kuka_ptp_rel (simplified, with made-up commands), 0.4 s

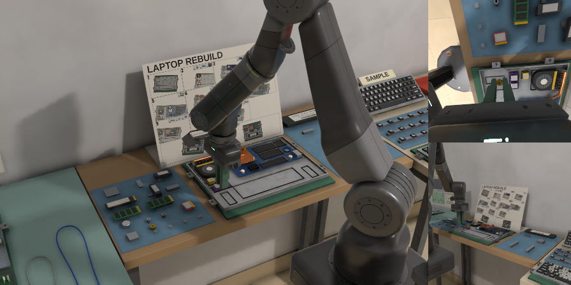R joints -32 35 104 1 41 -60, 437 157 60, -1 1 -100, 100 1 -1, 13. Torso joints 433. Base. Camera -507 653 835, 76 -38 -52, -45 -89 -1

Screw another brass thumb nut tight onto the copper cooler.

PTP_REL {A1 12.95, A2 2.33, A3 -4.71, A4 -0.33, A5 1.91, A6 -58.33}
GRIP(0.0)
